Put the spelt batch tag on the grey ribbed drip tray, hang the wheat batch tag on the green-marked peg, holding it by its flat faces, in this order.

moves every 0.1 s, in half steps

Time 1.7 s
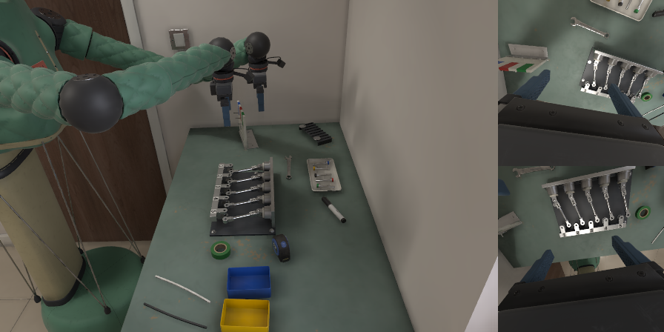C534 R473640533500600500504500400110e413571422 L501648574500600500504500400110e412641650

R498496502 L496496502
B501499499
L498496502 B503495497
B505490494
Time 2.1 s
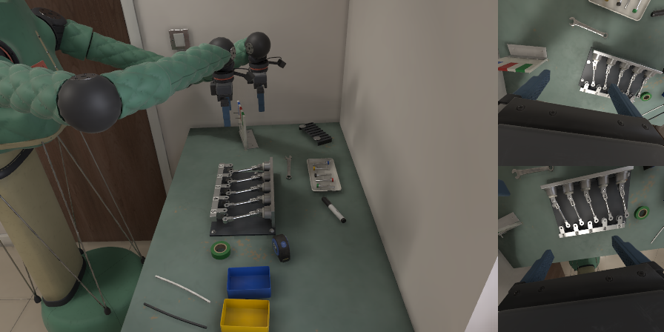C534 R474640531500600500503500400110e413571420 L502648572500600500503500400110e413641649

R498500498 B508486490
B511481487
B514476484
B516471481
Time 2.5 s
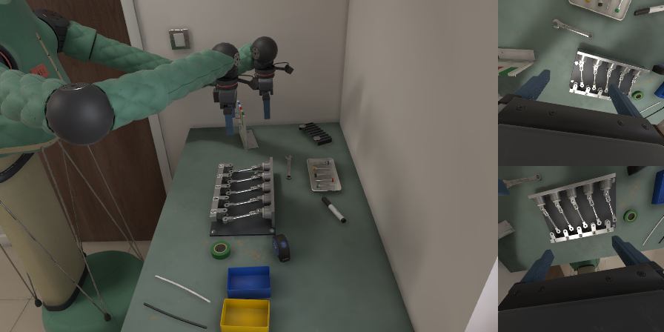C534 R478640515500600500499500400110e413572409 L508648555500600500499500400110e421641637

B518467478
B520463475
B521461474
B523458472
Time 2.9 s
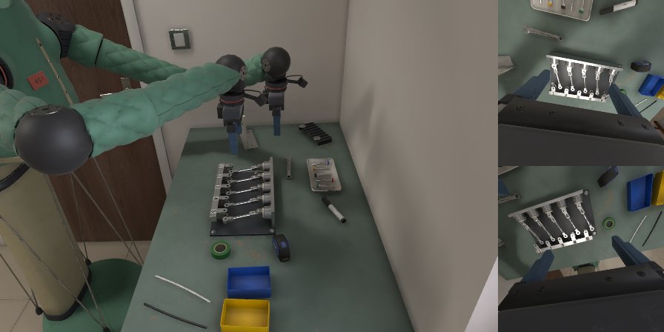C534 R483640486500600500492500400110e411572385 L516648524500600500492500400110e434641613

B524456471
B525454469
B525454468
B525454468
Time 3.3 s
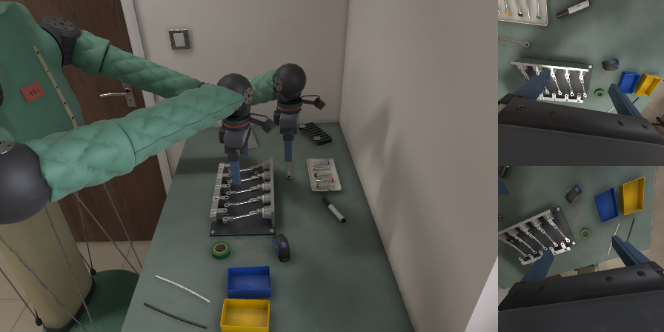C534 R486640449500600500483500401110e406572357 L522648484500600500483500401110e449641582

B526452468
B525454470
B525454470
B523458472
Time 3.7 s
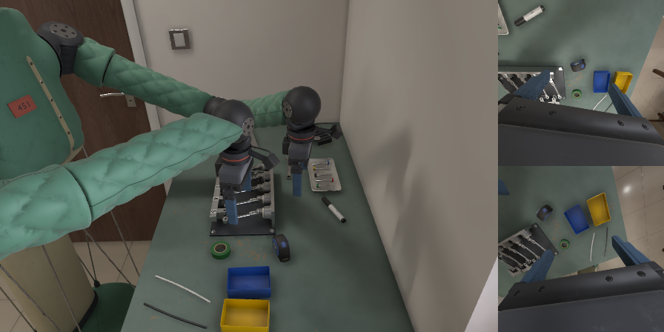C534 R487640413500600500475500403110e399572328 L526648445500600500475500403110e461641548

B522460473
B521463474
B519465476
B517469479
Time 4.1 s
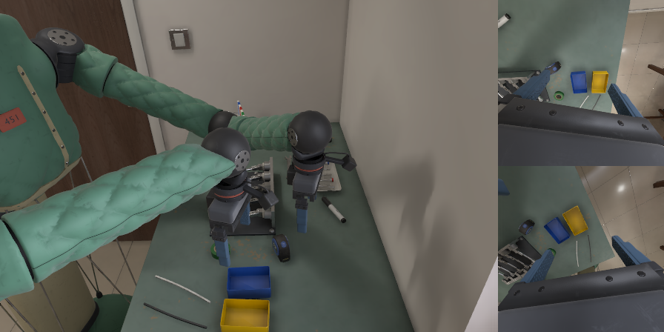C534 R485640384500600500468500405110e391571304 L526648413500600500468500405110e469641519

B514474483
B512479486
B509484489
B507489492
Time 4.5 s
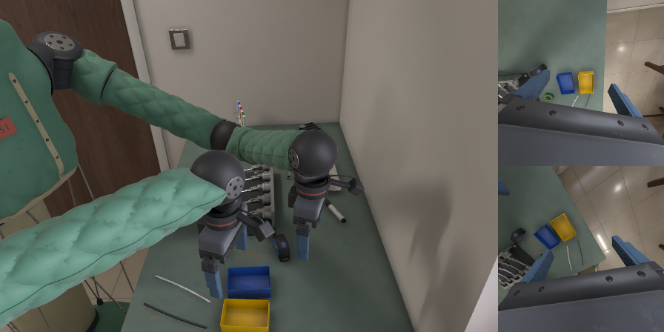C534 R483640369500600500464500407110e385571291 L525648396500600500464500407110e472641502

B504493495
hold
hold
hold
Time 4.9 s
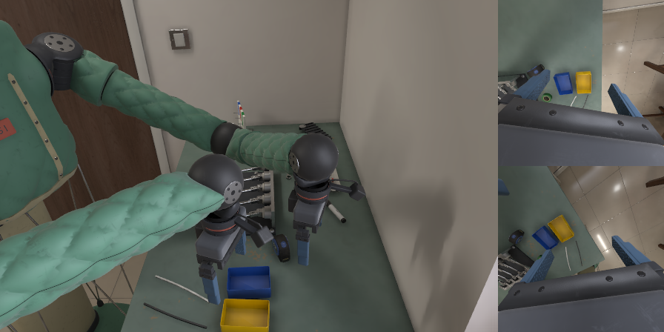C534 R482640367500600500464500407110e384571288 L525648393500600500464500407110e473641499

hold
hold
L498498501 E501500
E515500
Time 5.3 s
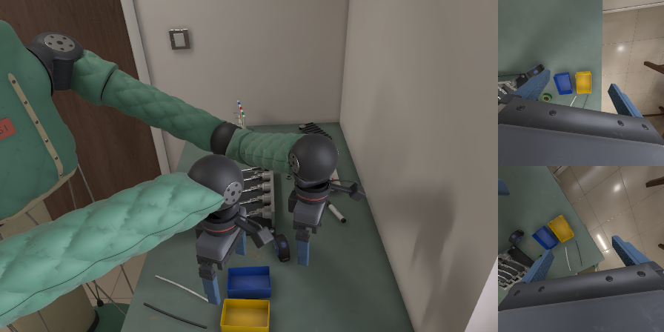C534 R483640366500600500464500407110e384572288 L525648393500600500464500407110e473641498

E542500
E577501
E609501
E631501
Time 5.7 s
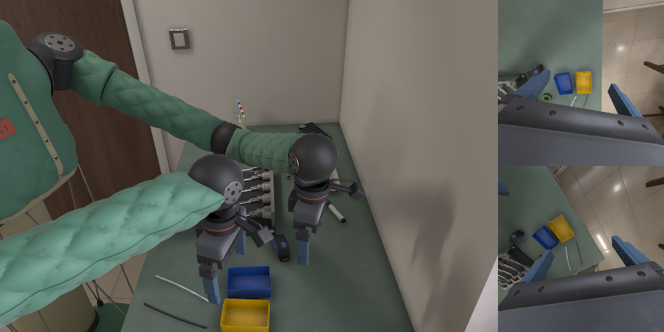C534 R483640367500600500464500407110e384572288 L525648393500600500464500407110e473641499

E639501
E633501
E610501
E574500
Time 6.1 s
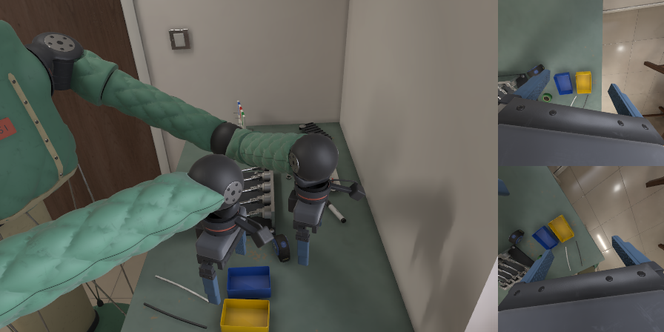C534 R483640366500600500464500407110e384572288 L525648393500600500464500407110e473641499

L498496504
hold
hold
hold
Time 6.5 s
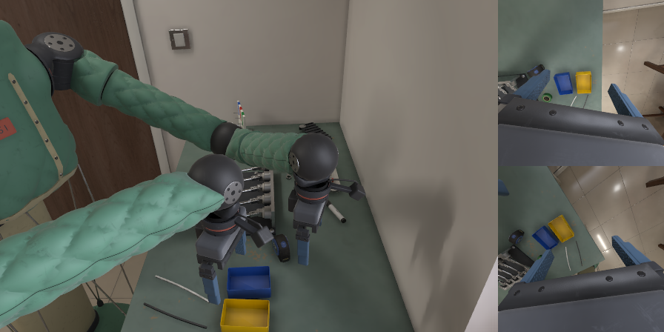C534 R483640366500600500464500407110e384572288 L525648393500600500464500407110e473641499

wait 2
L498496503500500500460
L497498510500500500460e504492500
L493500519501500498460e509486517
L487502541501498494472e518476552
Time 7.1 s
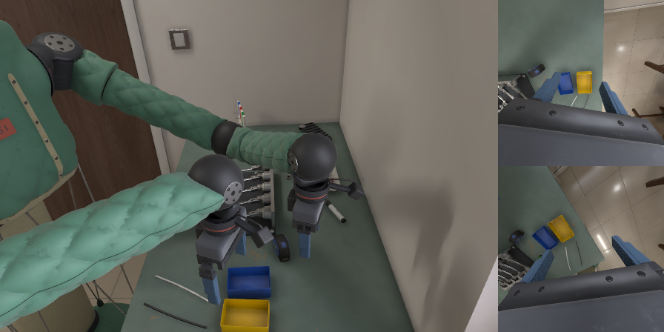C534 R483640366500600500464500407110e384572288 L524649395501600501464501407066e474641501

L482506566502498492500e523466583
L474510591504498489500e526454613
L470512605504498489500e524440628
L466514612507496488500e518428634
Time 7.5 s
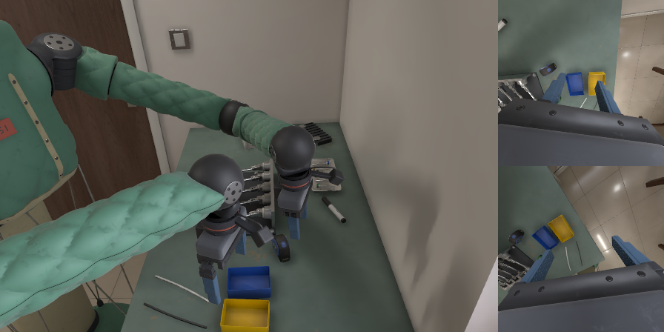C534 R483640367500600500464500407110e384572288 L520651411509600504465507406056e478632525

L465516614507496488500e512418628
L463518613507498488500e504418623
L464518611504498489500e490446610
L464518611506496490500e477480598
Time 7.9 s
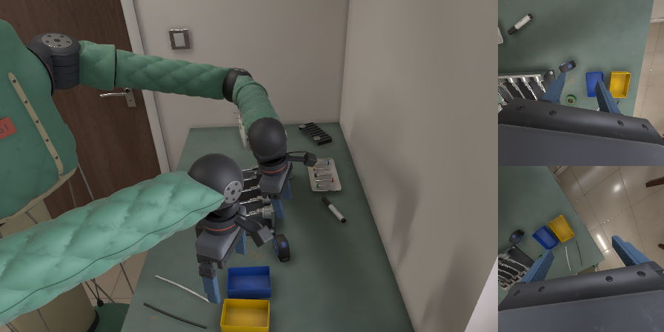C534 R483640367500600500464500407110e384572288 L513655434518598509468514406056e479616552

L463520613507496488500e468496597
L463520613507498488500
L462520610507498488500
L463520609508496486500
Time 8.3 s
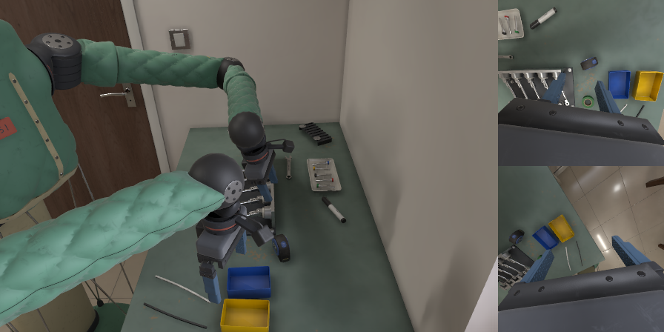C534 R483640367500600500464500407110e384572288 L505660457527595514472521406056e471615574

L463520609506496485500
L463522609508496486500
L464520607507498488500e448482583
L466522605507498488500e445482581
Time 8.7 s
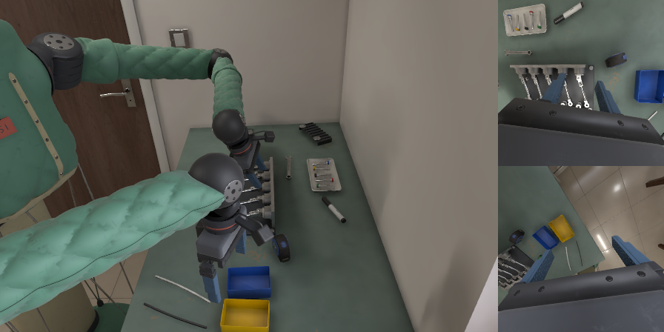C534 R483640367500600500464500407110e384572288 L498665479536592519476528407056e459612594

L467518603505496487500e437492579
L464520604508496486500e435488578
L463522609508496486500
L465522610508498486500
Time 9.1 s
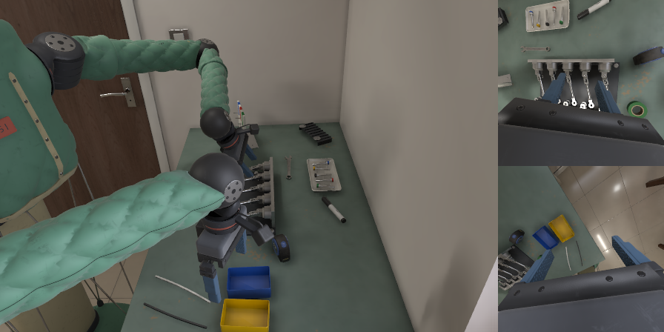C534 R483640367500600500464500407110e384572288 L492669501544587524482535408056e445607612

L465522610506498485500
L464522607506498485500
L464522607508496486500
L466522608507496488500
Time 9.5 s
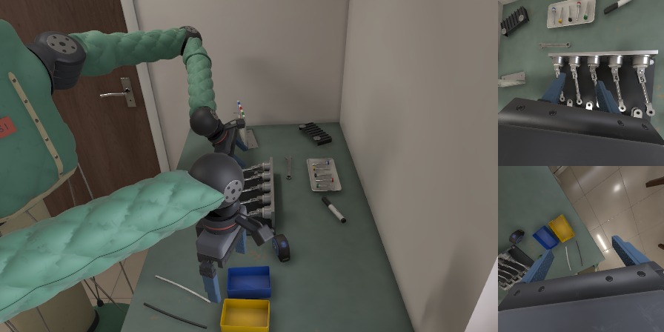C534 R483640367500600500464500407110e384572288 L485675524552581529487541410056e428598627

L467520606505498487500
L466522608506498485500
L468524609508496486500
L469524607508496486500
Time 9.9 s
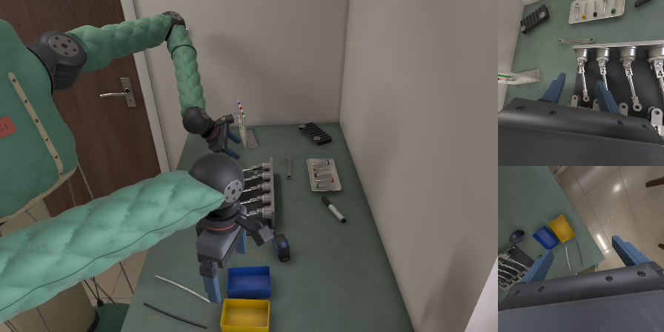C534 R483640367500600500464500407110e384572288 L479680547559574534493546411056e412586637

L469522607505498487500
L470524610505498487500
L471522608506496485500
L471524611508496486500e461464512
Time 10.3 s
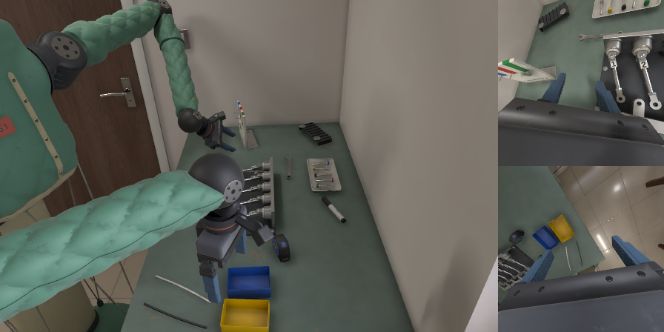C534 R483640367500600500464500407110e384572288 L473685569565566538500550413056e400573642

L474522610508498486500
L477522610506498485500
L476524611505496487500
L482522605507496488500
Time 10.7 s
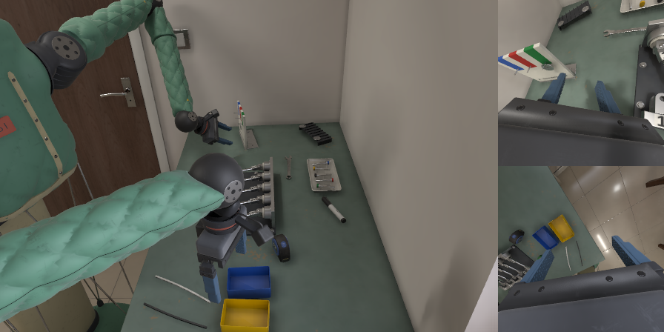C534 R483640367500600500464500407110e384572288 L468691592570558542506554416056e392565644

L485522603507498488500
L489518589506498490500
L494514578505498491500
L499510557503498490500
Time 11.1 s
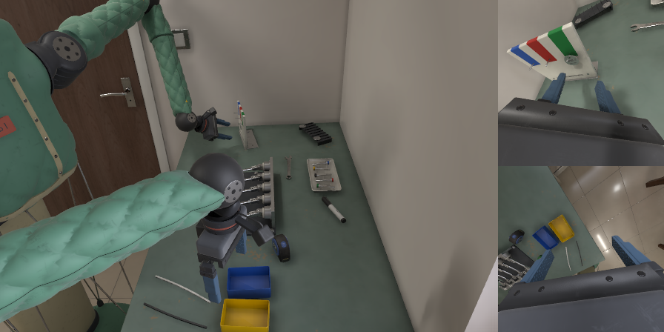C534 R483640367500600500464500407110e384572288 L467695612574550545512557418056e390561645

L497506545
L497502528502498497500
L497500517
hold
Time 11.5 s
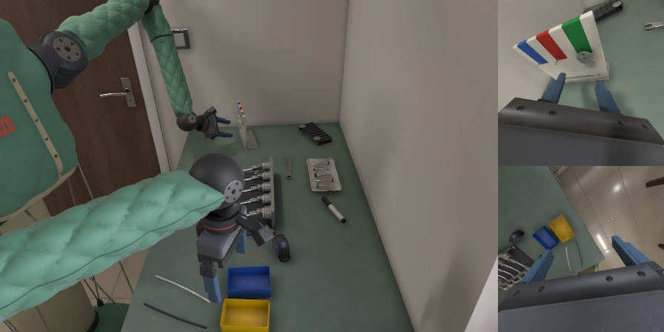C534 R483640367500600500464500407110e384572288 L467697619575547547514557419056e390561645

hold
hold
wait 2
L498494496
L498492496
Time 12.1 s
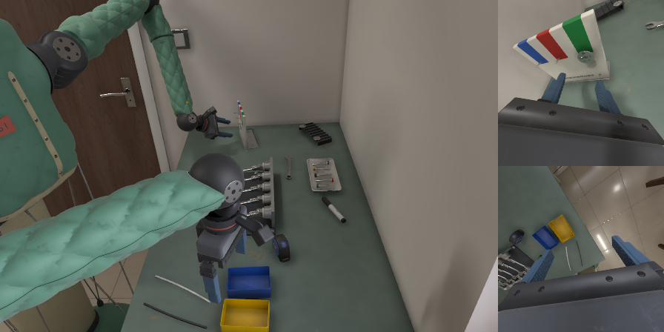C534 R483640367500600500464500407110e384572288 L467697619575547547514557419056e390561645

hold
hold
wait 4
L501496498501500498490
L507494500
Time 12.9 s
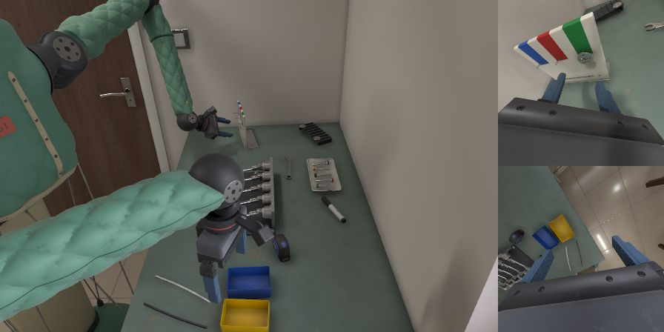C534 R483640367500600500464500407110e384572288 L467696618575547547515557419054e390561645

L521492501
L531492502
L532492501
L526494499
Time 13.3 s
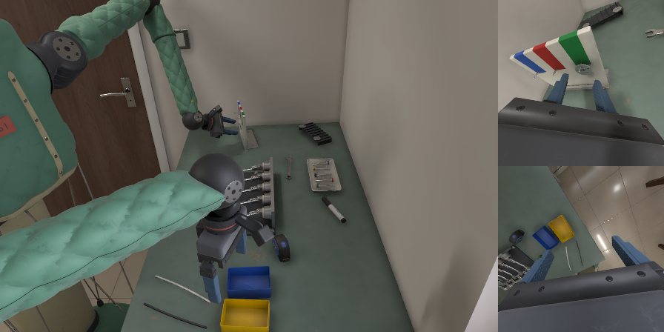C534 R483640367500600500464500407110e384572288 L473696619575547547515557419046e391562644

L521494501
L520494502
L512496503
L506496501
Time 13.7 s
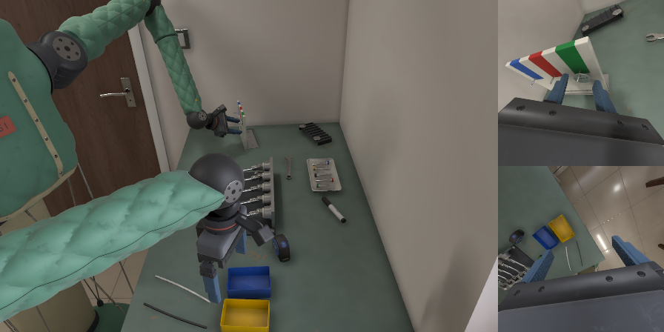C534 R483640367500600500464500407110e384572288 L477695619575547547515557420046e391563644

hold
hold
L498496499
hold
L498496499500502500482
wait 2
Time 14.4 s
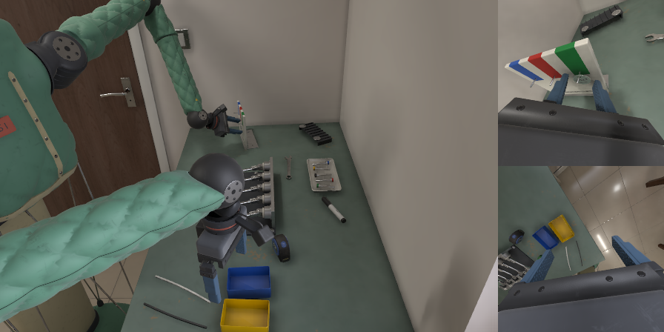C534 R483640367500600500464500407110e384572288 L478695620575547546514557419040e391563644

hold
hold
hold
L492496498501500498496
L486494496
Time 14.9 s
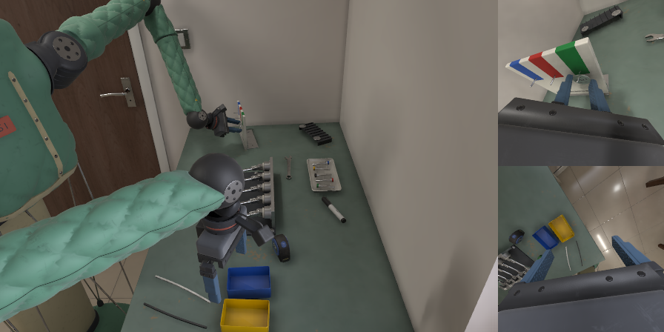C534 R483640367500600500464500407110e384572288 L477695619575546547514558420031e391563644

L477492496
L471488494499500502500e490500501
L472484488500500504500
L478474478502502508500
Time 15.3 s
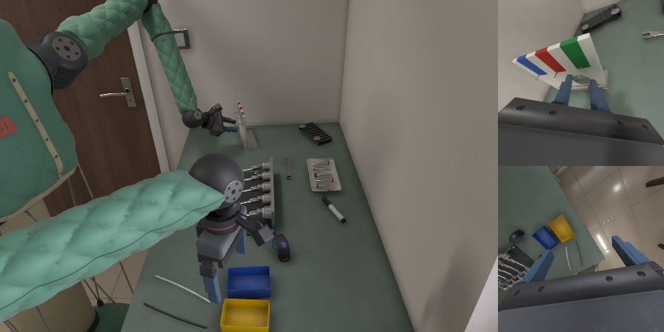C534 R483640367500600500464500407110e384572288 L472693617574548546513558419031e389561645

L481462461505508519500
L486452445505510526500
L497448431507512532500
L512452426507514535500
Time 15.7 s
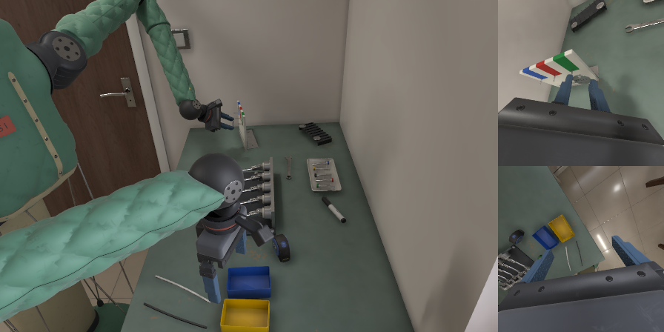C534 R483640367500600500464500407110e384572288 L471684606567560544495562422031e385554645

L537466429508514537500
L560486442506514536500
L577504460506514536500
L585518478506514536500
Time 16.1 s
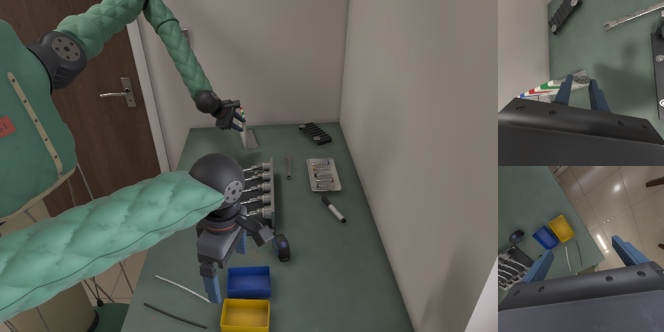C534 R483640367500600500464500407110e384572288 L484683596554574541471562427031e390557644

L585524497507514535500
L586526507507514535500
L585526518507514535500
L581526525507514535500
